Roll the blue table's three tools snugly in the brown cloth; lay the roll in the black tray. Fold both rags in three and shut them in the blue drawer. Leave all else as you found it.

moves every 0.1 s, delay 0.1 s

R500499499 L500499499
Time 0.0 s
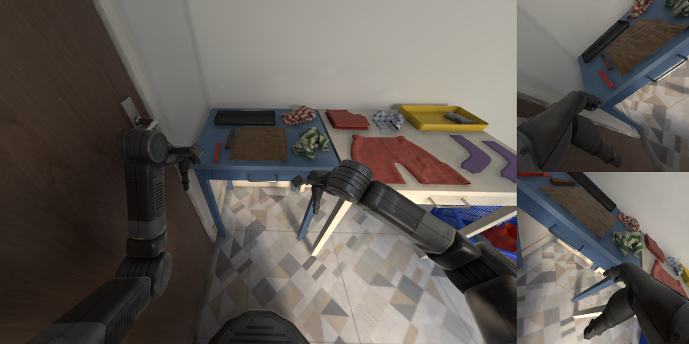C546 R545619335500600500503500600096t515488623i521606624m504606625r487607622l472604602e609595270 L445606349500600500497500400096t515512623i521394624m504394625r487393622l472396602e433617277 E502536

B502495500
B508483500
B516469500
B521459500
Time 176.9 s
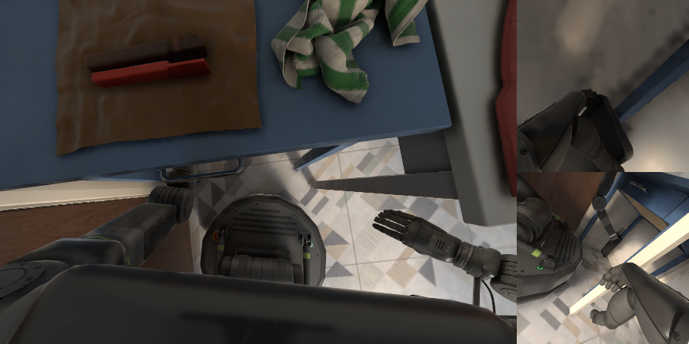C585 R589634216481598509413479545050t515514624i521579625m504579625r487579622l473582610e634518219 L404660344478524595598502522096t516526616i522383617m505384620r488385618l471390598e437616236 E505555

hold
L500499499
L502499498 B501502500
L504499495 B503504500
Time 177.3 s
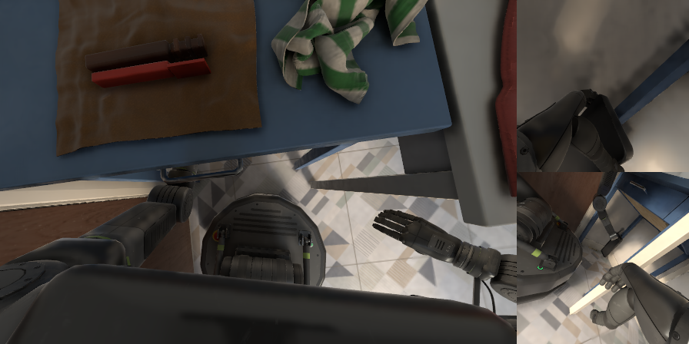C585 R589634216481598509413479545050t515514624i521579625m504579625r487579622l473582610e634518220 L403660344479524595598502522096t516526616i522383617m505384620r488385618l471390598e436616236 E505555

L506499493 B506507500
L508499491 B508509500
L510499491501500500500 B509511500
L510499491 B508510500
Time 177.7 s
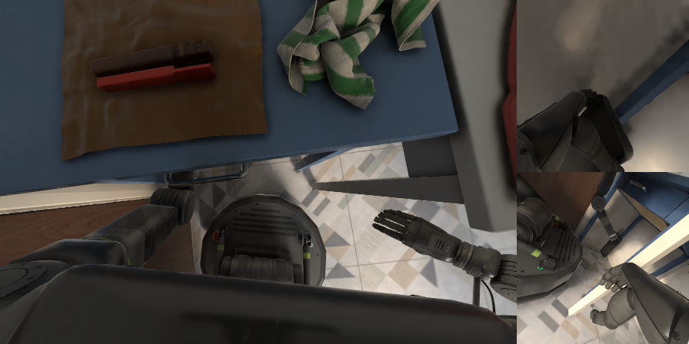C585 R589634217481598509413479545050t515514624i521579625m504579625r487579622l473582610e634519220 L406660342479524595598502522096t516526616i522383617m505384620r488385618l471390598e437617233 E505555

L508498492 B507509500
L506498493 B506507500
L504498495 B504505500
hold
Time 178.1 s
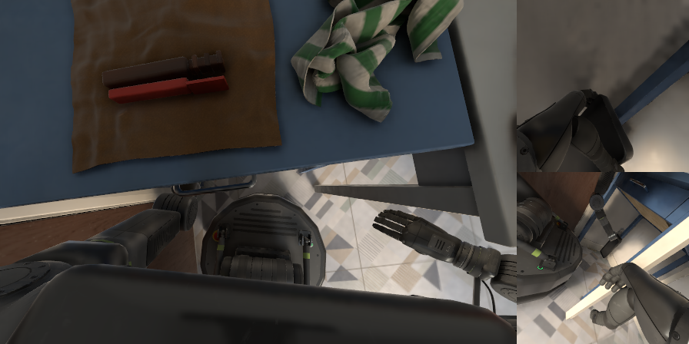C585 R589634216481598509413479545050t515514624i521579625m504579625r487579622l473582610e634518220 L409660339478524595598502522096t515526616i522383617m505384620r488385618l471390598e439618230 E505555

hold
hold
hold
hold
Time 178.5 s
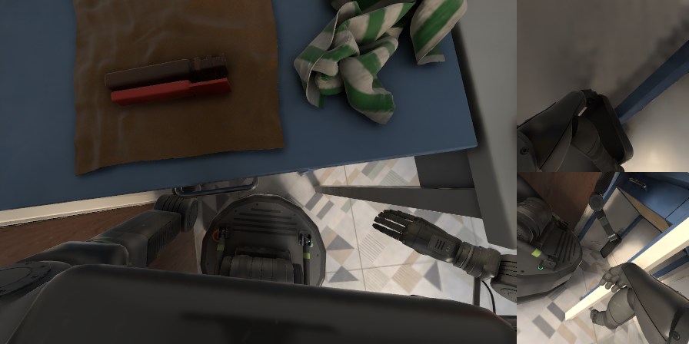C585 R589634216481598510413479545050t515514624i521579625m504579625r487579622l473582610e634519220 L410660338478523595598502522096t516526616i522383617m505384620r488385618l471390598e439618229 E505555

hold
L498502497501498500500
L497504495501495500500
L496506493501494500500
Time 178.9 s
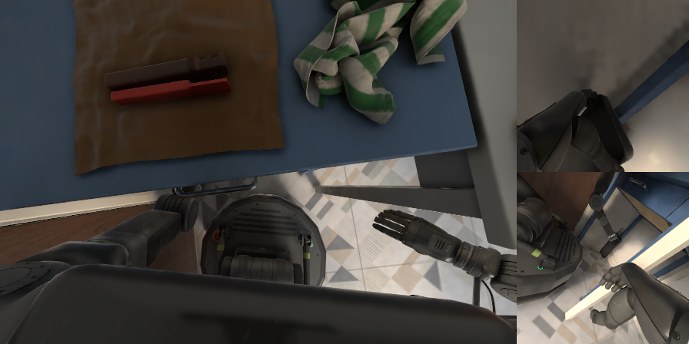C585 R589634216481598509413479545050t515514624i521579625m504579625r487579622l473582610e634519220 L409660338478523595597502523096t516526616i522383617m505384620r488385618l471390598e440618230 E505555

L496505494501493500500
L495505493501493500500
L496505494501493500500
L496505493501494500500
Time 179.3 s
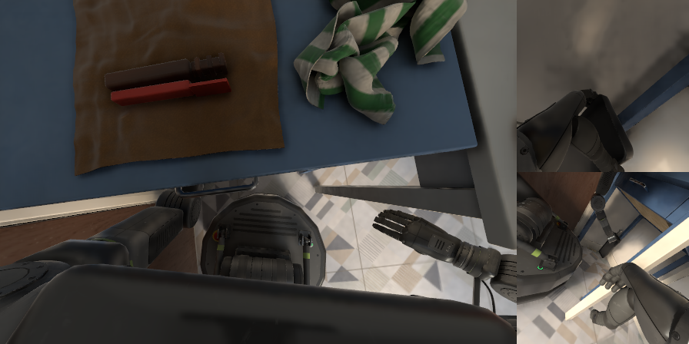C585 R589634216481598509413479545050t515514624i521579625m504579625r487579622l473582610e634518220 L408663336469522593595501531096t516526616i522383617m505384620r488385618l471390598e442617233 E505555

L497505494501494500500
hold
hold
Li499522507r501512504
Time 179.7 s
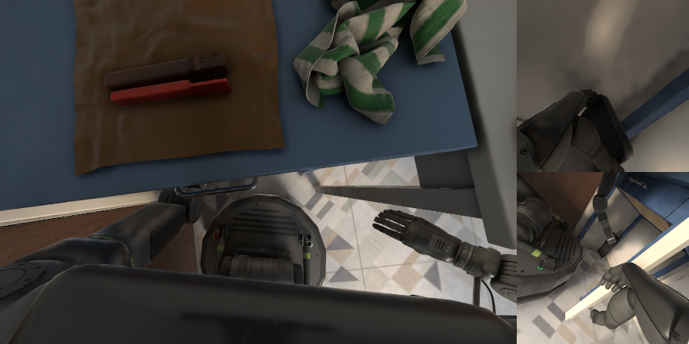C585 R589634216481598509413479545050t515514624i521579625m504579625r487579622l473582610e634518219 L406665333462521590592501538096t515526616i522383617m505384620r488385618l471390598e443617235 E505555

L499499499
hold
hold
hold
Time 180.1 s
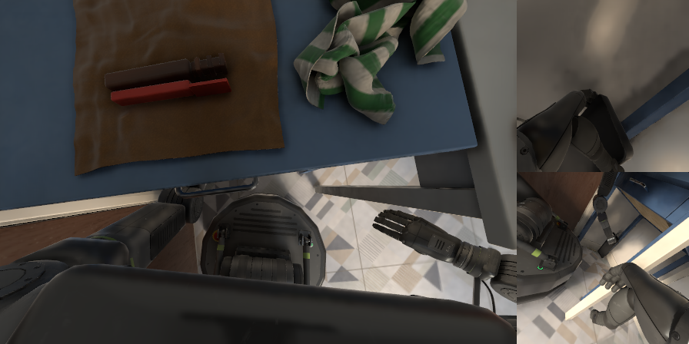C585 R589634216481598509413479545050t515514624i521579625m504579625r487579622l473582610e634518220 L406665333462521590592501538096t515526616i521383617m505384620r488385618l471390598e443617235 E505555

L500500500
L500501500
L500502500
L500502499
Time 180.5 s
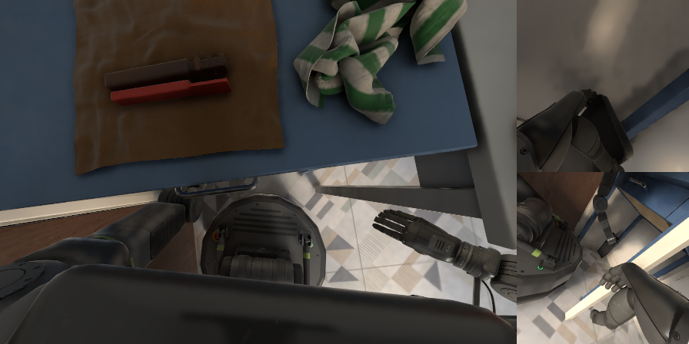C585 R589634216481598509413479545050t515514624i521579625m504579625r487579622l473582610e634518220 L406666333462521590592501538096t515526616i521383617m505384620r488385618l471390598e443617236 E505555

L499502499
L499502499
L499502500
L500502500
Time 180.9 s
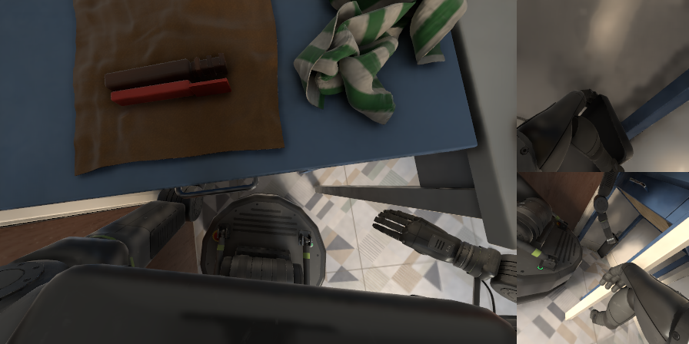C585 R589634216481598509413479545050t515514624i521579625m504579625r487579622l473582610e634518220 L406667333462521590592501538096t515526616i521383617m505384620r488385618l471390598e443616237 E505555

L500503500
L500502500
L500502500
L500502499
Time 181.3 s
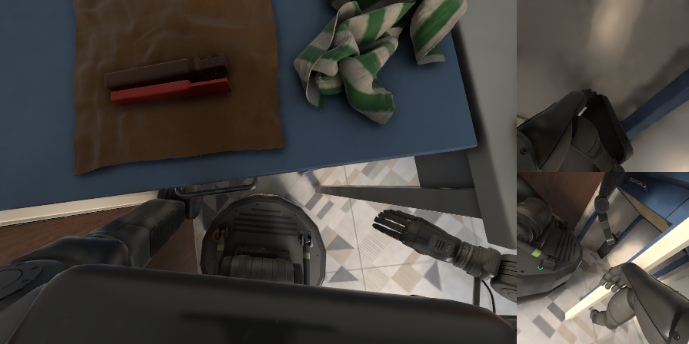C585 R589634216481598509413479545050t515514624i521579625m504579625r487579622l473582610e634518220 L406668333462521590592501538096t515526616i521383617m505384620r488385618l471390598e443616238 E505555

L500499499
hold
hold
hold
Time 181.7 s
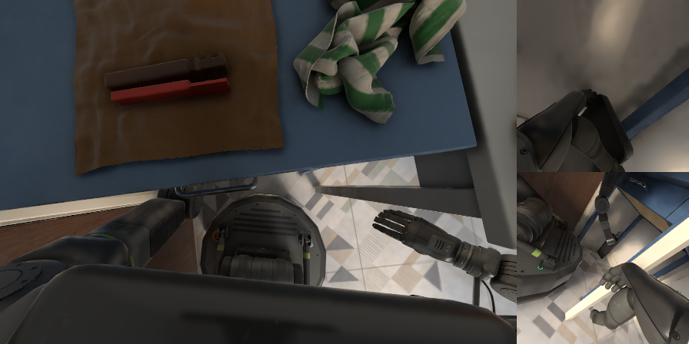C585 R589634217481598509413479545050t515514624i521579625m504579625r487579622l473582610e634519220 L406668333462521590592501538096t516526616i522383617m505385620r489385618l471390598e443616239 E505555

hold
hold
L499497499
L499496499
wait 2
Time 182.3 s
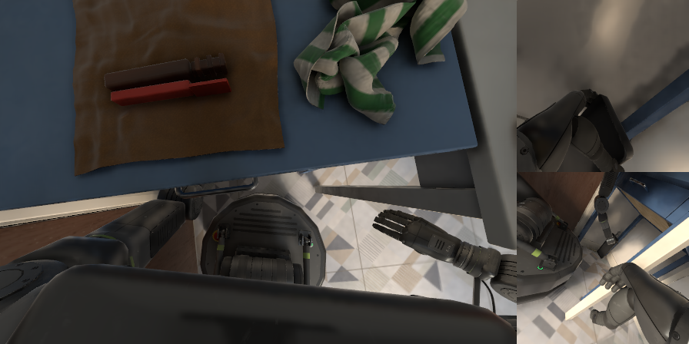C585 R589634216481598509413479545050t515514624i521579625m504579625r487579622l473582610e634518219 L406668333462521590592501538096t516526616i521383617m505384620r488385618l471390598e443616238 E505555

hold
hold
hold
L500498500
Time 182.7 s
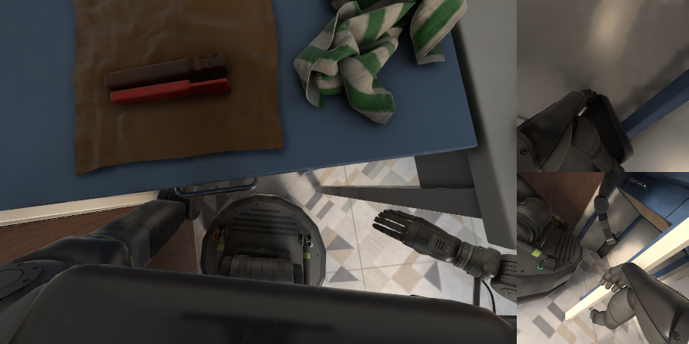C585 R589634216481598509413479545050t515514624i521579625m504579625r487579622l473582610e634518220 L406668333462521590592501538096t516526616i521383617m505384620r488385618l471390598e443616237 E505555

hold
L500498500
L500498500
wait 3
L498499499
hold
L497499499
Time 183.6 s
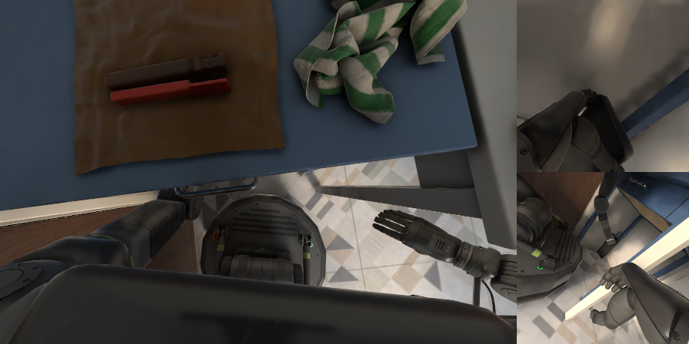C585 R589634216481598509413479545050t515514624i521579625m504579625r487579622l473582610e634518220 L406668333462521590592501538096t516526616i521383617m505384620r488385618l471390598e443616237 E505555

L497498500
L497498499
L497498499
L497499499
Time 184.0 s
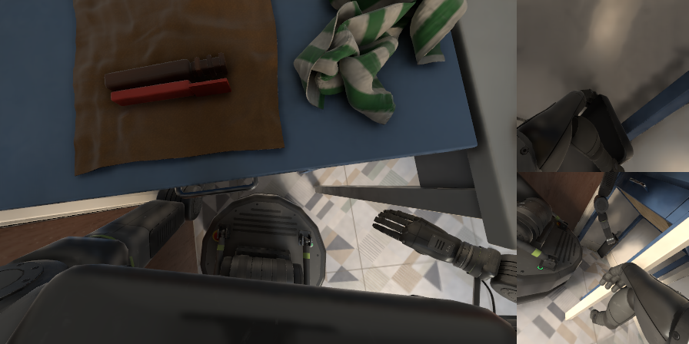C585 R589634216481598509413479545050t515514624i521579625m504579625r487579622l473582610e634518220 L405667333462521590592501538096t516526616i521383617m505384620r488385618l471390598e443616237 E505555

hold
L498499499
L497499499
hold
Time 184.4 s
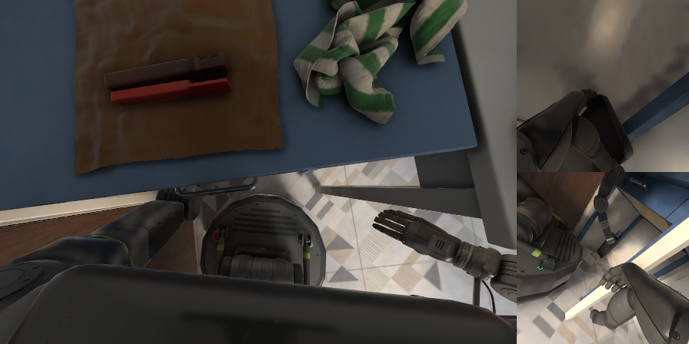C585 R589634216481598509413479545050t515514624i521579625m504579625r487579622l473582610e634518220 L404667333462521590592501538096t516526616i521383617m505384620r488385618l471390598e442616237 E505555

L497499499
L497498500
L497498499
hold
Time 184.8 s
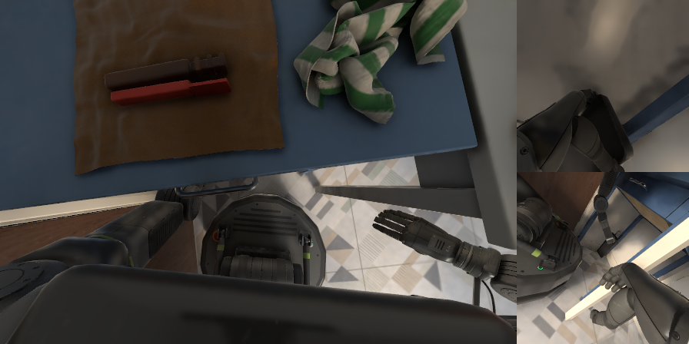C585 R589634216481598509413479545050t515514624i521579625m504579625r487579622l473582610e634518220 L403667333462521590592501538096t516526616i521383617m505384620r488385618l471390598e442616237 E505555

L499499499
hold
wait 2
L500499498
L500500496
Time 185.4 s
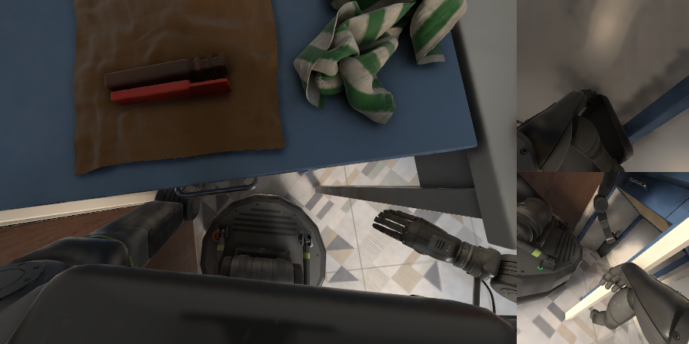C585 R589634216481598509413479545050t515514624i521579625m504579625r487579622l473582610e634518220 L403667333462521590592501538096t516526616i521383617m505384620r488385618l471390598e442616237 E505555

L501500494
L501500494
L501499493
L500499493
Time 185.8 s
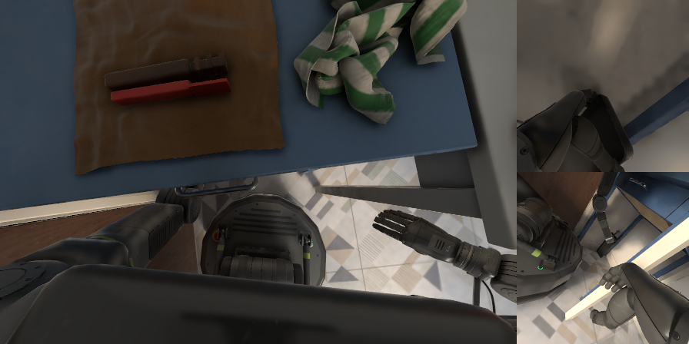C585 R589634216481598509413479545050t515514624i521579625m504579625r487579622l473582610e634518220 L403668331462521590592501538096t516526616i521383617m505384620r488385618l471390598e442617235 E505555

L501499492
L501499492501500500500
L501499491
L501499492
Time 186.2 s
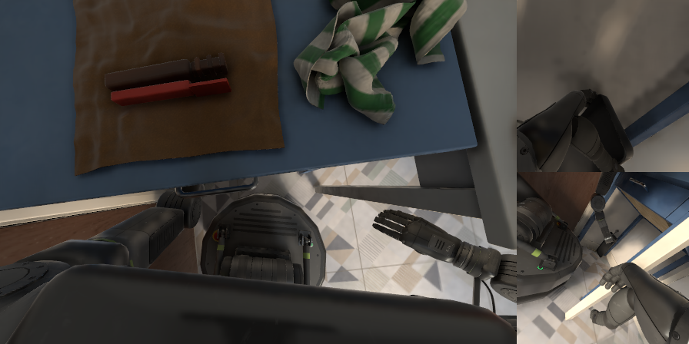C585 R589634216481598509413479545050t515514624i521579625m504579625r487579622l473582610e634519220 L403668328462521590592501538096t516526616i521383617m505384620r488385618l471390598e442618232 E505555

L501499492
L501499492
L502499491500499500500
L503499491500498500500
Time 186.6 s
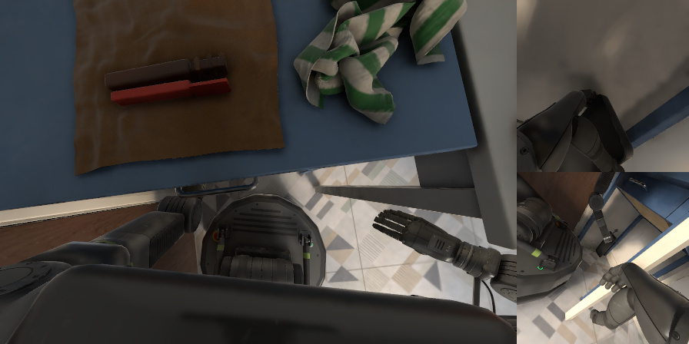C585 R589634217481598509413479545050t515514624i521579625m504579625r487579622l473582610e634519220 L404668325462520590592501538096t516526616i521383617m505384620r488385618l471390598e442618229 E505555

L504499492500498500500
L504498492500498500500
L504498492500497500500
L504499492
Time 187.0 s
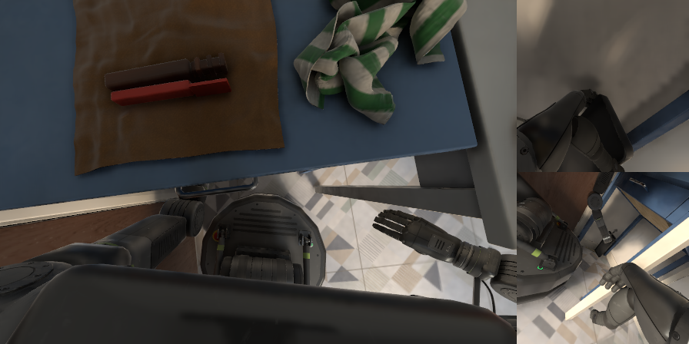C585 R589634217481598509413479545050t515514624i521579625m504579625r487579622l473582610e634519220 L405668322460521589591501541096t516526616i521383617m505384620r488385618l471390598e444619226 E505555

L504499492499498499500
L504499491499498499500
L504498492500497499500
L504499492
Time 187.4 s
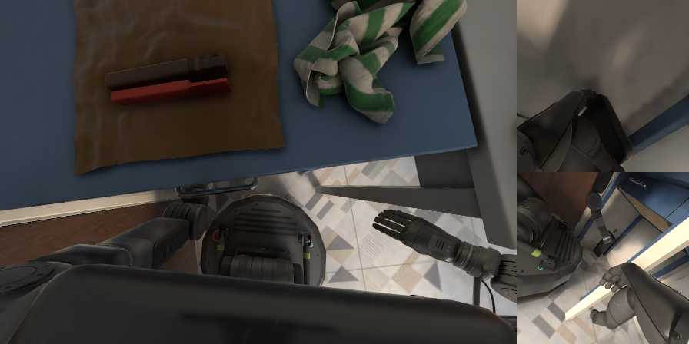C585 R589634217481598509413479545050t515514624i521579625m504579625r487579622l473582610e634519220 L407668319457522588590501544096t516526616i521383617m505384620r488385618l471390598e446619224 E505555

L504499492500498500500e500500497
L504499492500498500500t494482506i501522507e498500497
L503499495e498500499
L501499498
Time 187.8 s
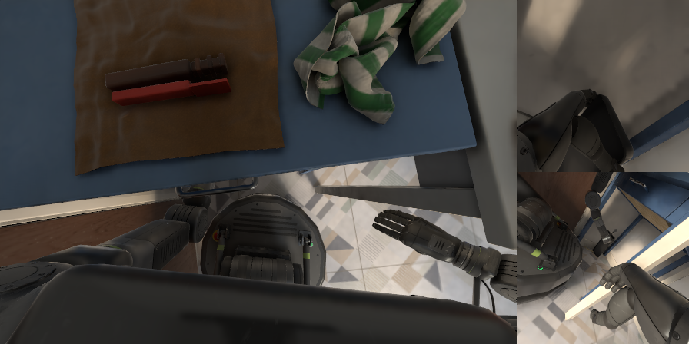C585 R589634217481598509413479545050t515514624i521579625m504579625r487579622l473582610e634519220 L408668316454522586589501546096t515526616i522383617m505384620r488385618l471390598e446619222 E505555

hold
hold
hold
L500499498500498500500
L501499496499497500500e500500503
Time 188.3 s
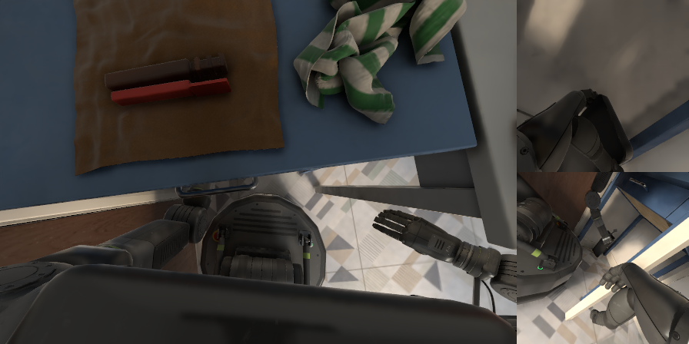C585 R589634217481598509413479545050t515514624i521579625m504579625r487579622l473582610e634519220 L409668315454522586588501547096t514526616i522383617m505384620r489385617l471390598e446619222 E505555

L502499496499496500500t496483506r500512504e499500504
L502498496500496500500e499500504
L502498496500495499500e502500504
L502498495500495499500
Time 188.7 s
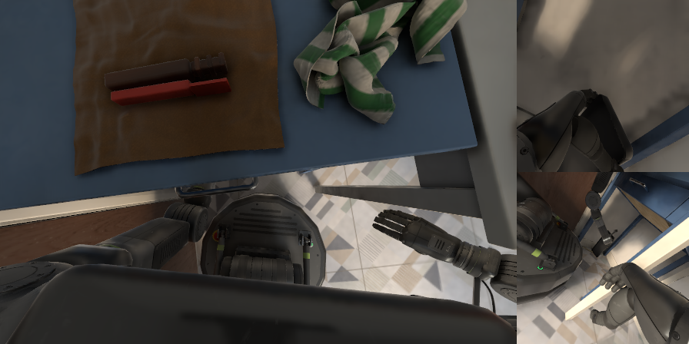C585 R589634216481598509413479545050t515514624i521579625m504579625r487579622l473582610e634519220 L409668314450522583586502551096t514526616i522383617m505384620r488385618l471390598e446619223 E505555

L502499495500496500500
L502499495500496500500e501499505
L502499496499496500500t497483506i499521507e499499505
L502498496499496499500e499499505
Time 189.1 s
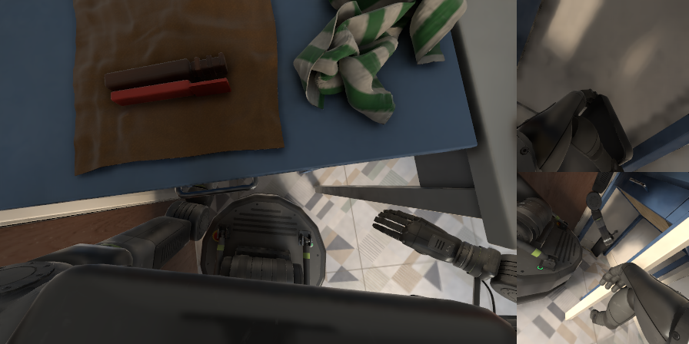C585 R589634217481598510413479545050t515514624i521579625m504579625r487579622l473582610e634519220 L410668312445523580582501557096t514526616i522383617m505384620r488385618l471390598e447619224 E505555

L502499496499496500500e500500505
L502498496500495500500e499500505
L502499495500495500500e499500506
L501499495500496499500e499499504
